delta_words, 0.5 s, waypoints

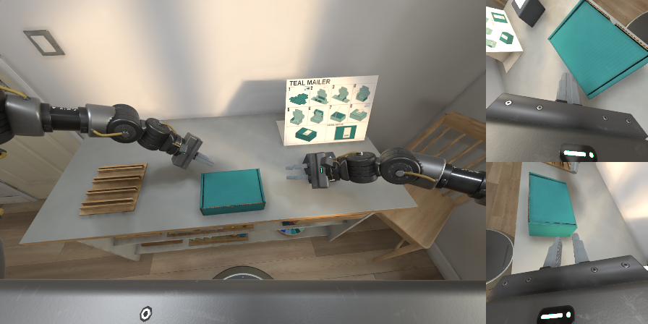R 165 516 346, -82 51 25, -6 -52 85, 22. L -120 519 394, 70 72 4, -55 57 -61, 0. Base. Head 0 53. Camera 664, 0 80 61, 100 0 0

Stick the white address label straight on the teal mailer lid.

R right 89 down 2 near 3 tipaway 21 cw 4 tipright 1 L left 2 up 7 near 15 tipnear 10 ccw 18 tipleft 9 B500500500
